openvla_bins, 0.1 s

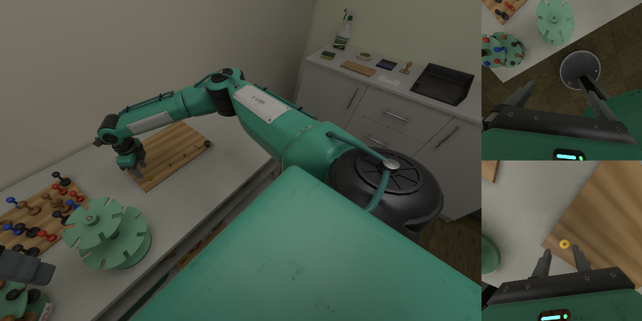R -384 38 756, -1 63 78, -7 -77 63, 43. L -287 135 217, 0 63 78, 99 -11 9, 110. Base. Camera 685, 0 -63 -78

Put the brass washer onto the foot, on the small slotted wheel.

129 129 131 128 128 128 100 128 128 128 128 128 128 255 128 128 128
